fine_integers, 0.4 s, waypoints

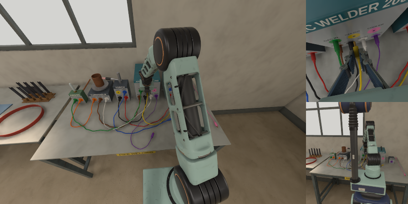R 646 131 916, 42 0 -91, 0 -100 0, 14. Base. Head -4 46. Camera 0 129 1481, 69 -5 -72, -7 -100 0
64553,13124,91591,-30686,-2,-6703,1419,0,0,0,-707,8022

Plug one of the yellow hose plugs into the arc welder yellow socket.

65073,12826,91591,-30670,-60,-6760,38,-1,4,1,-683,8015
